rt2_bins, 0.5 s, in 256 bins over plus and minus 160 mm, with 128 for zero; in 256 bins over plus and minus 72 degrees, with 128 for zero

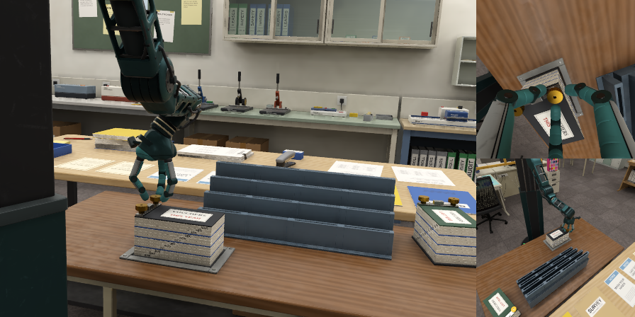R 437 229 132, 0 0 -100, 84 -54 0, 36, tips 0 -26 152, 23 13 152, -22 13 152. Base. Camera -414 -603 461, 81 56 -19, 58 -82 4

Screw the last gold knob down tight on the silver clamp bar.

0 127 128 128 129 128 234 193 128 128 128 128 128 128 128 128 128 128 128 128
